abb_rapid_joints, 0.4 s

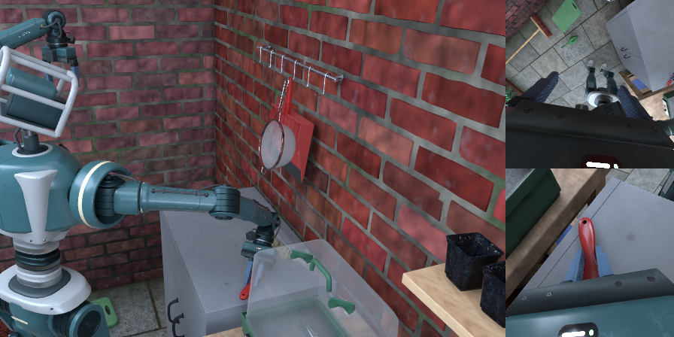R joints 82 61 -123 61 103 -96 -6, 311 -541 916, -68 -3 -74, -4 100 0, 23. L joints 165 26 -138 72 -31 110 -152, 386 229 1460, 0 0 -100, 0 -100 0, 110. Torso joints 501. Camera -785 -998 1844, 84 36 -41, 40 -91 3
T_ROB_R: MoveAbsJ [81.9,61.5,-123.0,61.0,103.2,-95.9,-6.0], vmax, fine, tool0;
T_ROB_R: g_MoveTo 22.5;
T_ROB_L: MoveAbsJ [164.8,25.6,-137.7,72.1,-31.2,110.4,-151.6], vmax, fine, tool0;
T_ROB_L: g_MoveTo 110.0;
Set_torso [501.2];

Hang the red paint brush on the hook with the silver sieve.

T_ROB_R: MoveAbsJ [90.9,68.3,-123.7,71.2,100.1,-96.4,-2.7], vmax, fine, tool0;
T_ROB_R: g_MoveTo 0.0;
T_ROB_L: MoveAbsJ [164.8,25.5,-137.7,71.9,-31.2,110.6,-151.7], vmax, fine, tool0;
Set_torso [500.2];
